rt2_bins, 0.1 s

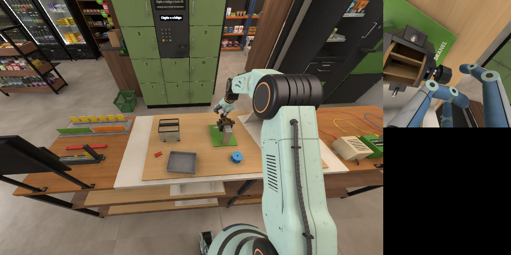R 662 -42 995, 26 0 -97, 97 1 26, 51, tips 0 28 102, 31 18 147, -31 18 147. Base. Head -4 48. Camera 49 205 1559, 67 -4 -74, -7 -100 0

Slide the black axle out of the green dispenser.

0 123 128 127 128 128 128 163 128 128 128 128 128 128 128 128 128 128 128 128 128 128
